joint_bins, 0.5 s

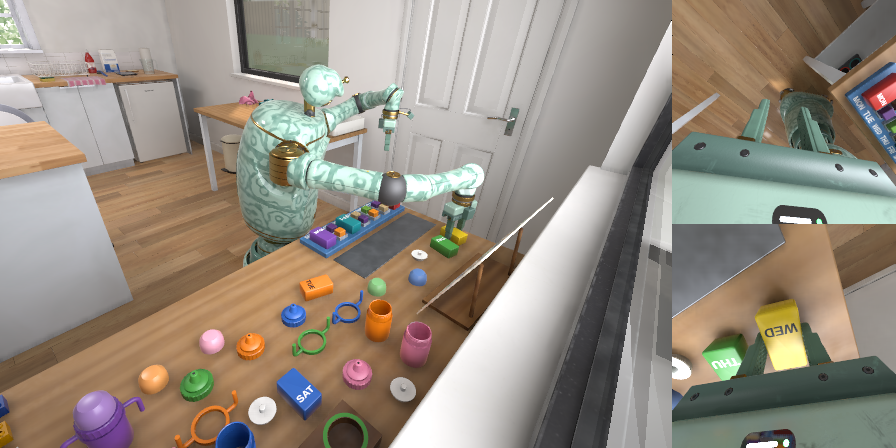R joints 103 17 -88 55 -128 108 54, 672 -146 824, 0 0 -100, 76 64 0, 44. L joints 123 63 -82 124 158 -132 110, 429 273 982, 1 0 -100, -3 -100 0, 39. Torso joints 180. Base. Camera 369 -1135 1411, -9 85 -51, 99 13 4

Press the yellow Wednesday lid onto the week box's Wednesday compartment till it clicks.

146 152 138 196 124 161 147 79 128 128 128 128 128 128 128 90 128 128 128 128
